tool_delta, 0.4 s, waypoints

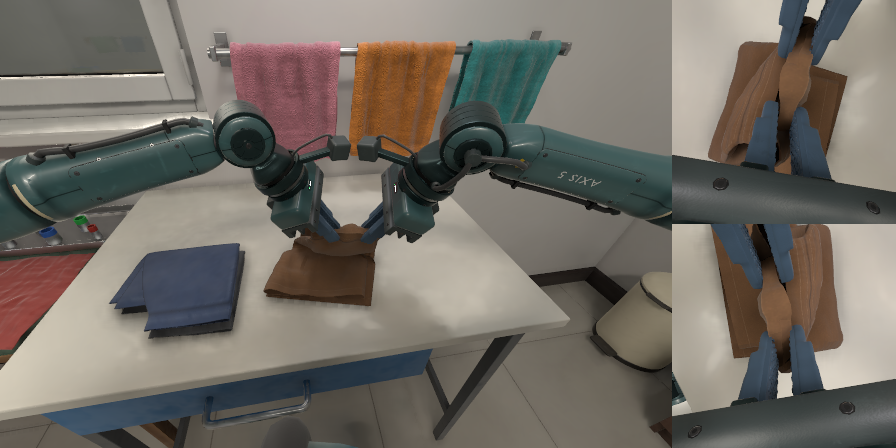R 55 277 346, -44 85 28, 6 -29 96, 12. L -7 277 351, 47 85 23, -5 29 -96, 12. Base. Camera 1189, 0 60 80, 100 0 0

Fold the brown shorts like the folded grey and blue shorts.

R491462518490499494494 L491539516510500506494 B500500500
